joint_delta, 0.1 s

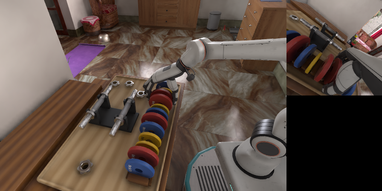R joints 38 -16 121 6 48 -43, 466 -232 53, 0 0 -100, 95 -31 0, 106, tips 30 5 178, 32 127 179, 6 138 178, -18 139 173, -39 140 150. Torso joints 221. Base. Camera 544 379 596, 2 -76 -65, -100 1 -4

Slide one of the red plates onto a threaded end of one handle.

R500500488491513504484t501533499i499482500m500500500r500500500l500499501 B500500500
